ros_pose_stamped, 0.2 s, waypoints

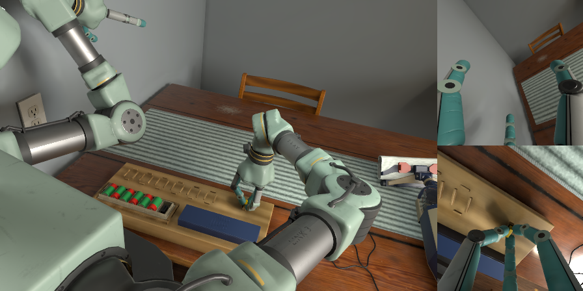R 582 -107 69, -1 8 -100, 20 -98 -8, 8, tips 0 -11 146, 11 6 147, -11 6 147. L 586 333 474, 93 20 -31, 18 -98 -11, 142, tips 0 82 147, 71 -41 147, -71 -41 147. Camera -61 -308 675, 76 36 -55, 48 -87 9
right_pose: {position: {x: 0.5821, y: -0.1069, z: 0.0691}, orientation: {x: -0.994, y: -0.098, z: 0.003, w: 0.038}}
right_gripper: {position: 0.0080}
right_thumb: {thumb_x: 0.0000, thumb_y: -0.0109, thumb_z: 0.1457}
right_index: {index_x: 0.0109, index_y: 0.0064, index_z: 0.1471}
right_middle: {middle_x: -0.0108, middle_y: 0.0062, middle_z: 0.1470}
left_pose: {position: {x: 0.5864, y: 0.3330, z: 0.4736}, orientation: {x: -0.808, y: -0.041, z: -0.580, w: 0.095}}
left_gripper: {position: 0.1421}
left_thumb: {thumb_x: 0.0000, thumb_y: 0.0820, thumb_z: 0.1466}
left_index: {index_x: 0.0711, index_y: -0.0411, index_z: 0.1465}
left_middle: {middle_x: -0.0711, middle_y: -0.0410, middle_z: 0.1465}

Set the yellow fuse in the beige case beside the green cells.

right_pose: {position: {x: 0.5820, y: -0.1056, z: 0.0766}, orientation: {x: -0.994, y: -0.099, z: 0.003, w: 0.039}}
right_gripper: {position: 0.0000}
right_thumb: {thumb_x: 0.0000, thumb_y: -0.0043, thumb_z: 0.1421}
right_index: {index_x: -0.0031, index_y: -0.0016, index_z: 0.1391}
right_middle: {middle_x: 0.0022, middle_y: -0.0008, middle_z: 0.1390}
left_pose: {position: {x: 0.5863, y: 0.3331, z: 0.4737}, orientation: {x: -0.808, y: -0.041, z: -0.580, w: 0.094}}
